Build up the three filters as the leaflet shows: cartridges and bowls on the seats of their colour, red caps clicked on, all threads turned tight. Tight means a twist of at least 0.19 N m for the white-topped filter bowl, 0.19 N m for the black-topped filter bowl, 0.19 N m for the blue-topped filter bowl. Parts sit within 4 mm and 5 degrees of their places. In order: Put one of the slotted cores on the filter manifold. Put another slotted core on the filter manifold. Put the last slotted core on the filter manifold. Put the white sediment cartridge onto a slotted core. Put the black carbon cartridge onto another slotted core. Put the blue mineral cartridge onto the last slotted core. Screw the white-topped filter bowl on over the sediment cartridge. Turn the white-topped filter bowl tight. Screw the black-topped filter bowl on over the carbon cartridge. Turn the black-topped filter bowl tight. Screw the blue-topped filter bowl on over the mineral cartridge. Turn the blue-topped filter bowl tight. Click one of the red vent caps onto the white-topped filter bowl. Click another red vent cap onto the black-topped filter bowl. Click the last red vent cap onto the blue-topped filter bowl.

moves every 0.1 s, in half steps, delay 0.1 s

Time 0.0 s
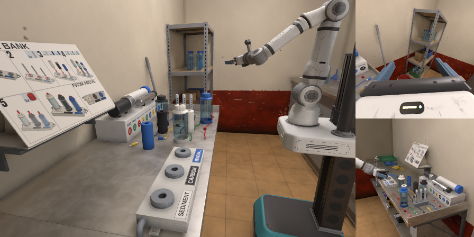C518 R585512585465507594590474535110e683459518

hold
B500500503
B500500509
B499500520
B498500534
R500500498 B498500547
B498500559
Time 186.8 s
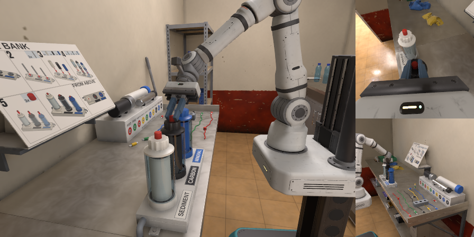C518 R492547396466564431410499543017e589460446

hold
hold
R496514500502500496500
R496498500500500498500
R496494500500500498500
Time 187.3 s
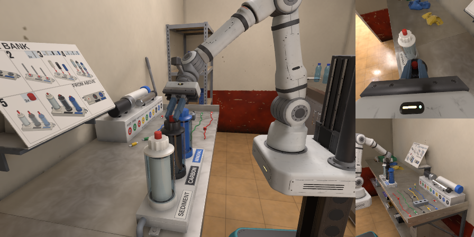C518 R492547396466564431410499544017e589460446

hold
hold
R496494500498500500520
hold
hold
R498496500
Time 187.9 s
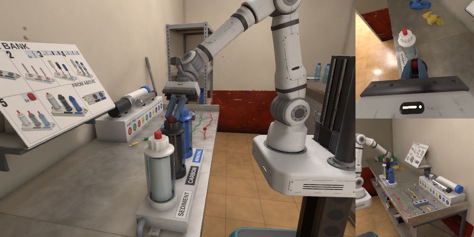C518 R492547395467565431410500543019e589460446

hold
hold
hold
hold
R506484512
R512468528500502500500
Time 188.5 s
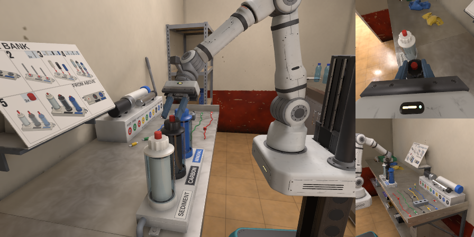C518 R491547396467564431410500543037e589460446

R522460552500506500500
R531464572500510500500
R533476590500514500500
R535492598502518500500
R535504602502520500500
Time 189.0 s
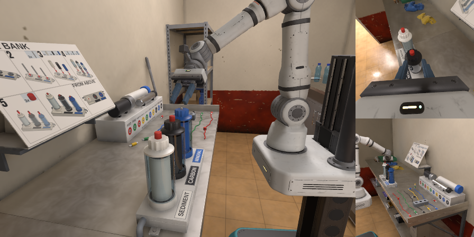C518 R498538413461564434414500551037e602458449

R535510602502522498500
R535518602502522498500
R533524600502522500500
R533532598500522500500
R533536598502522498500
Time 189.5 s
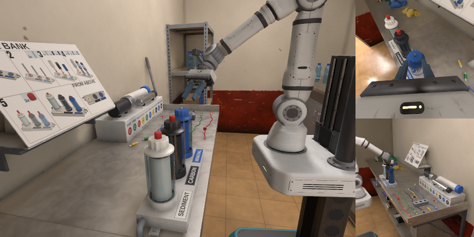C518 R508542440449565443426500567037e614458447

R531544596502522498500
R531548594502520500500
R531554592502520500500
R529556592502522498500
R529558590502522498500
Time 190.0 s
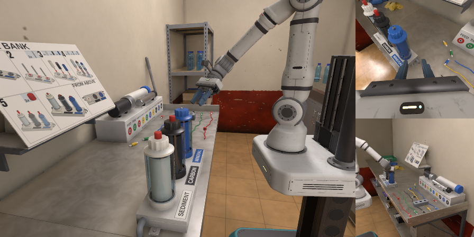C518 R517554465440565454440500580037e611458448

R529558590502520498500
R531560592500520498500
R531560592500522498500
R531560592502522498500
R531558590502520498500
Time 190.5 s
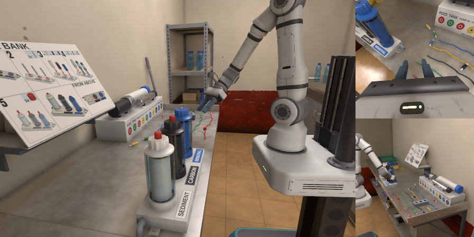C518 R524568487433566465454501589037e601459459

R531558590502520500500
R531558590502522500500
R529556586502520498500
R527550578502518498500
R520538558500514498500
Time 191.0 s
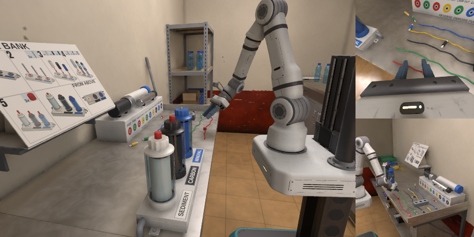C518 R532583510428566478471500596037e595464480

R512524538500510498500
R506510518
hold
R500500500
hold
hold
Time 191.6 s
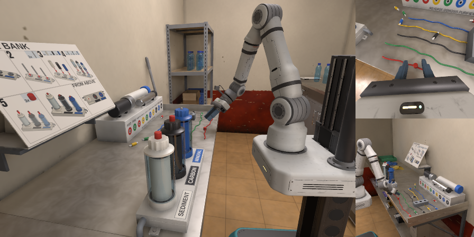C518 R536588519428567483478500597037e594467488

hold
R496516498
R490534498
R484548498
R484552496
R486544496
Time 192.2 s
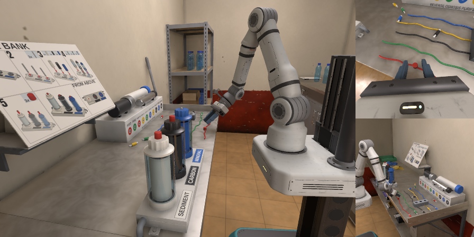C518 R534593519428567483478500597037e591470493

R490530498
R496514500
R500504500
R500500500
R500500500500500500464
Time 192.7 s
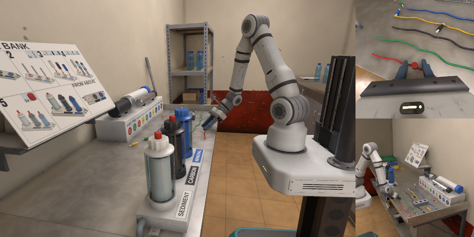C518 R531602518428567483477500597037e587475499

hold
hold
hold
hold
hold
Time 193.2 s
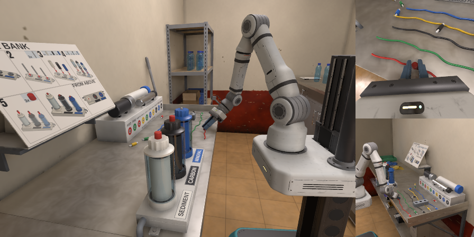C518 R531602518428567483477500597017e586475499

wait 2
R498476496
R496454488500498500500
R486438458500492500500
R475434430500486500500
R469434412500482500500
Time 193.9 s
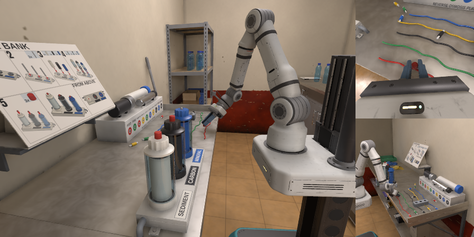C518 R530594514428567482475500597017e589469491

R467436408500480502500
R467436408498480502500
R467436408498480500500
R469436406500480500500
R469436408500480500500
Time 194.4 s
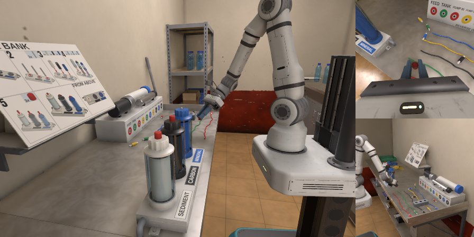C518 R521576491432567470460500591017e595461467

R467436408498480500500
R467434410498480500500
R467434408498480502500
R469434408498480502500
R469436410498480500500
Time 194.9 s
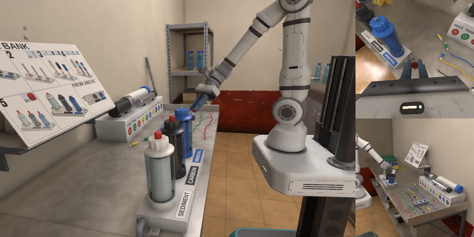C518 R513561469438568460446500584017e606458451

R467436410500480500500
R467436410500480500500
R467436410498480500500
R469438414498482500500
R471444422498484500500
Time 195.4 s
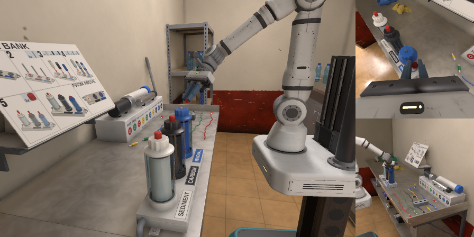C518 R504542442447567449430500572017e613458447

R478456440498488500500
R484472462498490500500
R492486482
hold
hold
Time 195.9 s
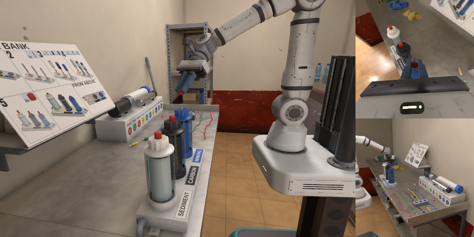C518 R499533428453567443423501564017e612458448

hold
hold
R500512500
R500526502
R498538502
R498544504
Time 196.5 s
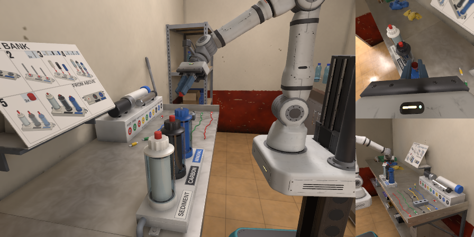C518 R499535428453567443423501564017e611458448

R500536504
R500528502
R500522500
R500518500
R500514500
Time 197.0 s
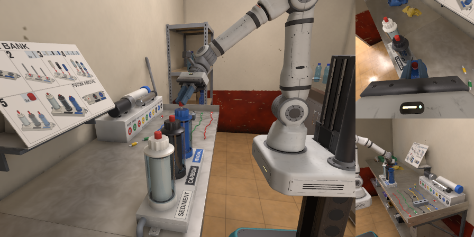C518 R499544429453567443423501564017e606458449

R500514500
R500514500502500500500
R500514500
R500520500504500498500
R500526500504500496500
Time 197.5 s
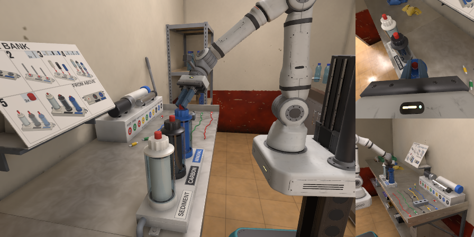C518 R499546429452567443423500564017e605458449

R500532500504500494500
R500536500
R500536500506500494500
hold
R500532500504500492500
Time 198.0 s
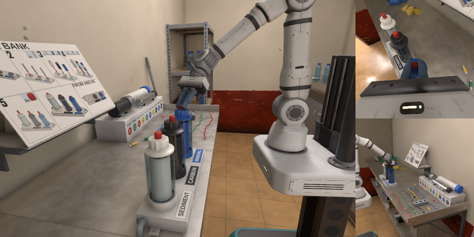C518 R499547429451567444424499564017e604458449

hold
R500528500
R498514500502500496500
R498498500500500498500
R498494500
hold
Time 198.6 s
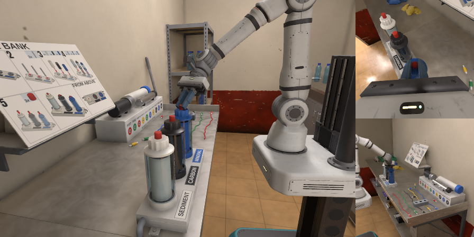C518 R499547429452567443424499564017e605458449

R498494500498500500500
hold
hold
R498494500498500500519
hold
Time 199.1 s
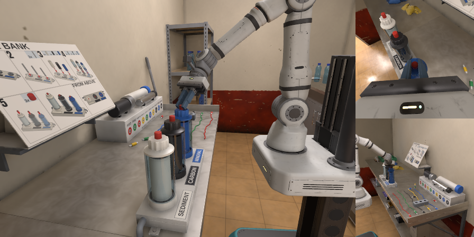C518 R499547429452567444424500564017e605458449

hold
hold
hold
hold
R502498500500500500527
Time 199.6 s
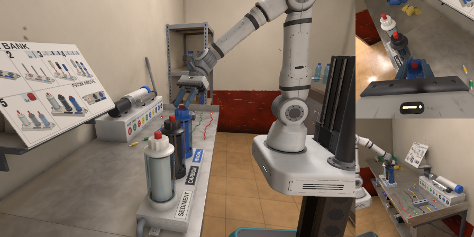C518 R499547429452567443424500564036e604458449

R508482508
R516462518500500500535
R522436526
R526418530
R524412530
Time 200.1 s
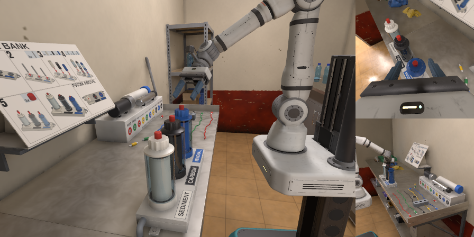C518 R502537433452567443424500565076e611458448

R522416526
R514434518
R510456512
R504480506
hold
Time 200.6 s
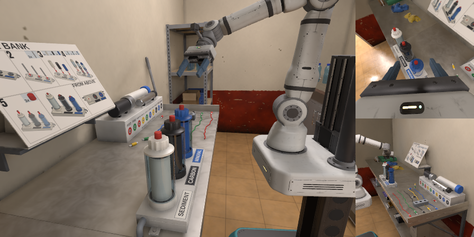C518 R507519438452567443424500565080e621458445

hold
hold
hold
hold
hold
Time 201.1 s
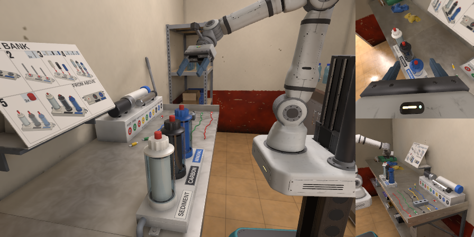C518 R507519438452567443424500565080e621458445

hold
hold
hold
hold
hold
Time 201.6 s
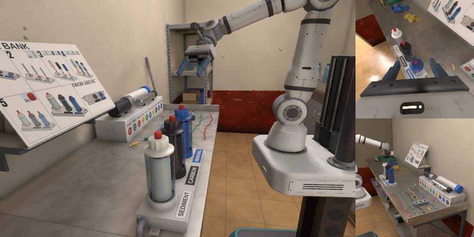C518 R507519438452567443424500565080e621458445

done
